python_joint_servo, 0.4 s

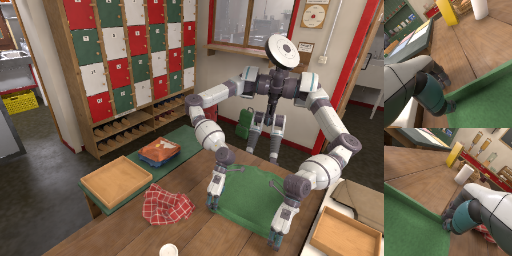R joints 114 37 -96 84 39 -59 74, 945 -171 29, 14 -2 -99, 98 -15 14, 0, tips 21 46 154, 32 63 155, 6 62 154. L joints 103 26 -73 64 51 -56 33, 1006 121 26, 2 -1 -100, -99 15 -3, 43, tips 21 -26 153, 30 -90 154, 6 -89 154. Torso joints 349. Base. Camera 1667 -10 902, -80 -32 -51, -38 93 2
right.servo_j([1.982, 0.640, -1.671, 1.468, 0.689, -1.026, 1.299])
right.gripper.move(0.000)
right.move_thumb(0.021, 0.046, 0.154)
right.move_index(0.032, 0.063, 0.155)
right.move_middle(0.006, 0.062, 0.154)
left.servo_j([1.804, 0.451, -1.269, 1.117, 0.890, -0.977, 0.575])
left.gripper.move(0.043)
left.move_thumb(0.021, -0.026, 0.153)
left.move_index(0.030, -0.090, 0.154)
left.move_middle(0.006, -0.089, 0.154)
torso.move(0.349)
base.move(0.000, 0.000, 0.000)

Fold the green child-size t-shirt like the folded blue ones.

right.move_thumb(0.024, 0.069, 0.146)
right.move_index(0.029, 0.048, 0.149)
right.move_middle(0.007, 0.057, 0.152)
left.servo_j([1.806, 0.440, -1.267, 1.095, 0.891, -0.971, 0.565])
left.move_thumb(0.022, -0.026, 0.153)
left.move_middle(0.006, -0.090, 0.154)
